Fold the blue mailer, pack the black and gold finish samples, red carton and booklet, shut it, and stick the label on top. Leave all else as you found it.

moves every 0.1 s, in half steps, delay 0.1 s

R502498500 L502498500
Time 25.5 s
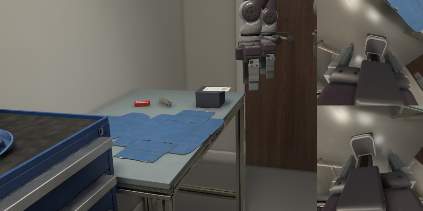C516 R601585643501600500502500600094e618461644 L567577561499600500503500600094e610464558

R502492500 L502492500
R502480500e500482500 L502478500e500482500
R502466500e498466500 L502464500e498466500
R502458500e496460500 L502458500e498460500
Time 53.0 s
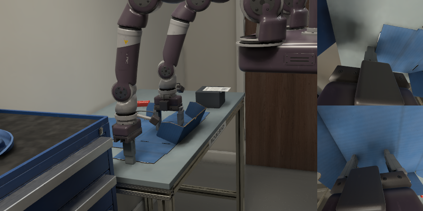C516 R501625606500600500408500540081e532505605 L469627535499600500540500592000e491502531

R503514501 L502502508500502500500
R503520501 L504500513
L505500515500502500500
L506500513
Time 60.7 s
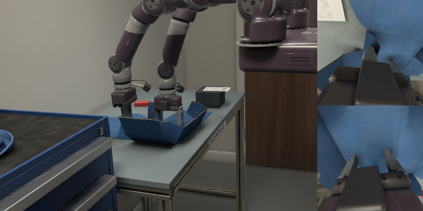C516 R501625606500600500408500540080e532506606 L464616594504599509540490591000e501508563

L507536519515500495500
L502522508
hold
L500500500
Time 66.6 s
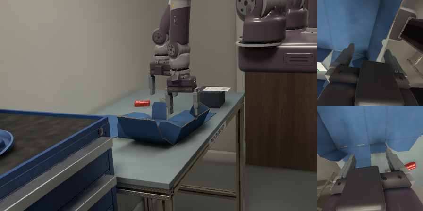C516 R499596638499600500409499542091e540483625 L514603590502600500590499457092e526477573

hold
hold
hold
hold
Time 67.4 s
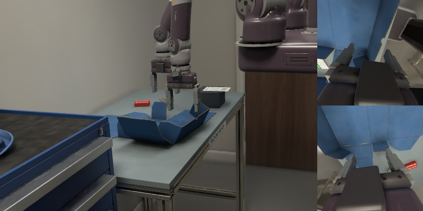C516 R499595637500600500409500542091e540482625 L514602590501600500590499457092e526477573

hold
R486512512500504500500 L511502490494506487500
R469526524503508501500 L519512484488512475500
R461542530503510501500 L513550489489510478500
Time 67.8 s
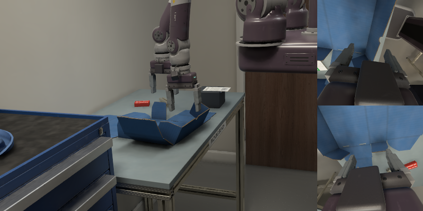C516 R496598640500600500411500545091e538487626 L517603588510599495588488454092e524479574

R463552529501510502500 L506588495495506489500
R478562520 L505592496
R492564506 L504574498
R500556500 L504546498
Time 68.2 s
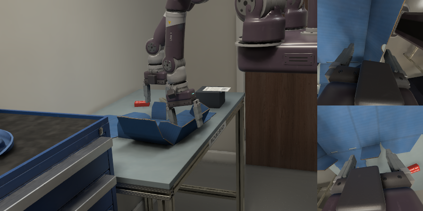C516 R491611644500600500413500549091e535502629 L517621587516598491586482452092e520497577

R502544499 L502524499
R502524499 L501510497
hold
hold
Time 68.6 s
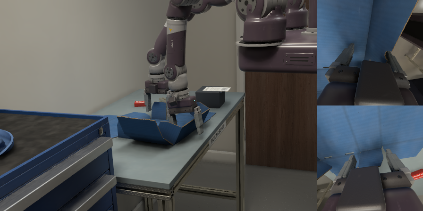C516 R491617644500600500413499549091e535508629 L517624587514599492586484451091e520499578

R499500498
R501500497 L501506497
R513498494 L501512497
R522498491500498500500 L501518497
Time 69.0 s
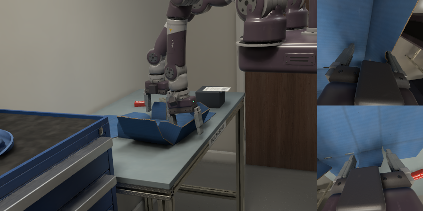C516 R492618644500600501413499549091e535508629 L517624587514599493586485451090e520499578

R521492492 L503520496
R516484492
R517480489
R522478487
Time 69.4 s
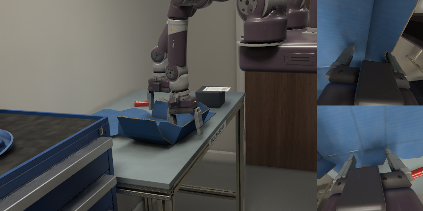C516 R495614643498600501412498548092e536502628 L517624588512599493586486451089e520499578

R528476484496500491500
R531474482492500484500 L501516497
R537478480490500480500 L497514499496498493500
R539480479490500480500 L495510503496498493493
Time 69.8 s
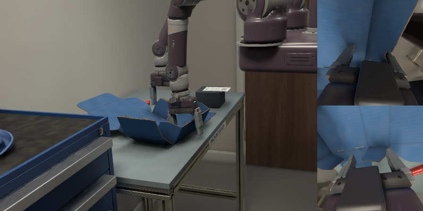C516 R499608640504600498412504548092e536496628 L517624588513599493586486451089e520499578

R542486477491500482500 L489508505
R540488478493500486500 L488508504497498495488
R544496476494500487500 L485510505
R544502476496500491500 L487508504497498499486
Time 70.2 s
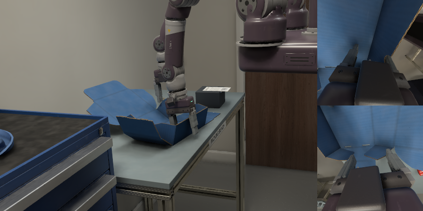C516 R506604637510599495413511548092e538491627 L515624589514599493586484452068e519500577

R546510475499500498500 L489510505
R546518475502498504500
R542528481504492507500
R535534490504488509500
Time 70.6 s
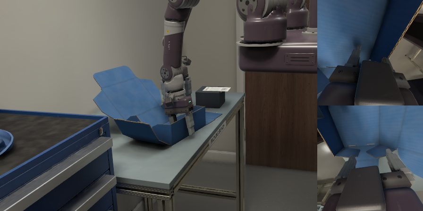C516 R512604633501600500411501546091e540485624 L514625589514599492586484452053e519501577

R527532491502490504500
hold
R513526496
hold
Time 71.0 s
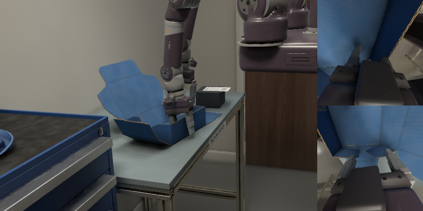C516 R513605633494600504409493542091e541484624 L514625589514599492586484452053e519501577

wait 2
R515524495
R515508495
R512488497
R487470509495504489500
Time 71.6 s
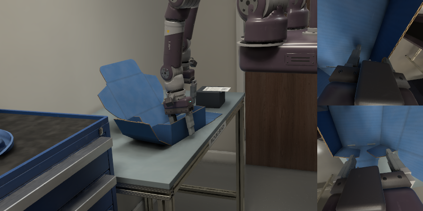C516 R514604632496600503409496542091e542483624 L514625589514599492586484452053e519501577

R462460519497506495500
R445464525498508496500
R440472527499510498500
R461484519
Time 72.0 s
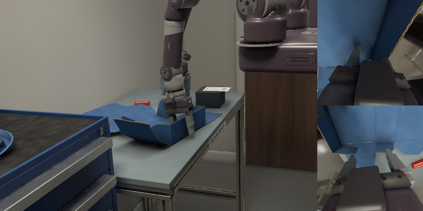C516 R505597637500600501411500547091e541482625 L514625590514599492586484452053e519501577

R487494506
hold
hold
hold
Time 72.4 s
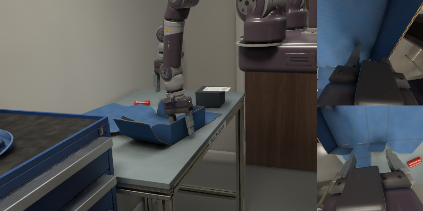C516 R502596639500600501412500548091e541482626 L513625590514599492587484452053e519501577

hold
R498500501
R498502501
hold
hold
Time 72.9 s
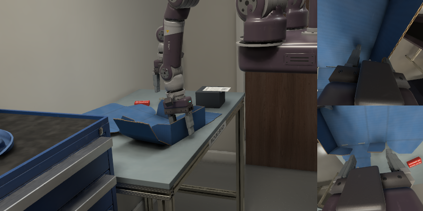C516 R502596639500600501412500548091e540483626 L513625590514599492587484452053e519501577

hold
R484518512500508500500
R469538527498514501500
R470558526498514501500
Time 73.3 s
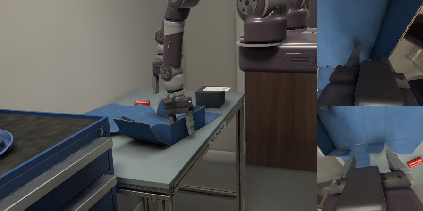C516 R498600642500600500415500552091e539488628 L513625590514599492587484452054e519501577

R478568518501510502500
R489566510
R497552504
R502530499
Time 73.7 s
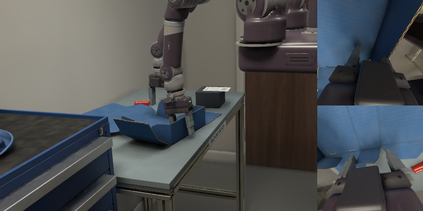C516 R495614644500600500417500556091e536502629 L513625590514599492587484452054e519501577

hold
hold
hold
R512504497 L501512497
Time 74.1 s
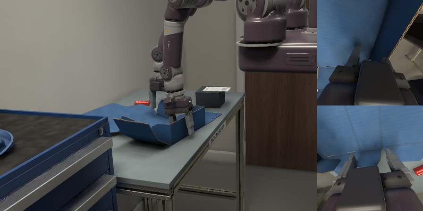C516 R495615644500600501417499556091e536503629 L513625590514599492587484452054e519501577

R523504493 L501518497
R524494490500498500500
R521482488499498498500
R520474486496500493500
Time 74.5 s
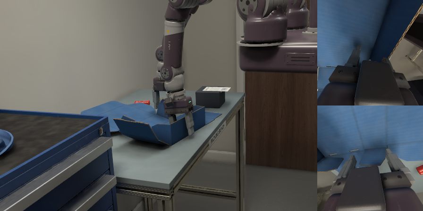C516 R500613642499600501417499555091e537499629 L513625590513599493587485452053e519501577

R523472484492500488500
R527474482491500487500
R531478481490500485500
R533484477490500485500
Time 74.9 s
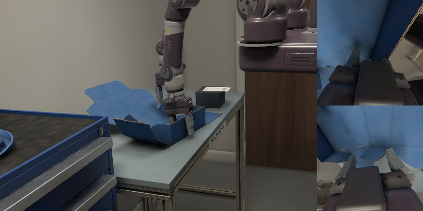C516 R505607639507600495417508555091e538493629 L513625590513599493587485452053e519501577

R535490476492500488500
R537496475496500491500
R537502475
R537510475500500500500
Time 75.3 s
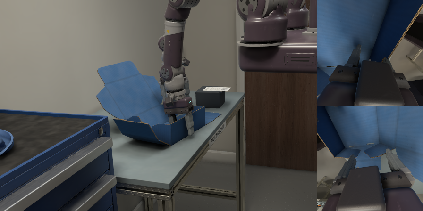C516 R511604635510599493418512555091e539489627 L513625590513599493587485452053e519501577

R538516477503498505500
R532524484507492510500
R524528490511488513500
R515524495505490506500
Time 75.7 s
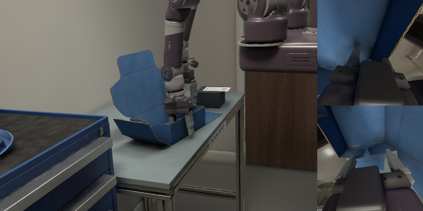C516 R517606632499600501414499552091e541485624 L513625590512599493587486452053e519501577

R507518496
L501518497497500495500
hold
hold
